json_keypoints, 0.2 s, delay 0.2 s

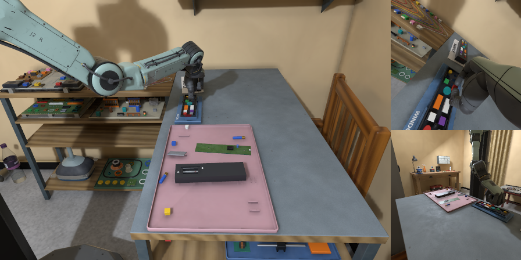R 644 422 855, -1 1 -100, 33 95 0, 1, tips 22 41 129, 24 69 131, 8 53 83, -14 49 74. Camera 433 -659 1359, 17 84 -52, 98 -22 -3
{"arm": {"points": [644.7, 421.5, 975.4, 640.2, 412.3, 855.4, 647.2, 432.5, 855.5], "thumb": [22.3, 40.6, 129.0], "index": [24.2, 69.4, 131.0], "middle": [8.1, 52.6, 83.1], "ring": [-13.7, 49.3, 73.8]}}

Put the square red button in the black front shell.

{"arm": {"points": [654.2, 446.0, 954.9, 652.0, 438.7, 834.7, 658.3, 457.6, 835.1], "thumb": [22.8, 43.4, 127.9], "index": [24.4, 67.2, 129.8], "middle": [8.1, 52.6, 83.4], "ring": [-13.3, 48.8, 74.5]}}
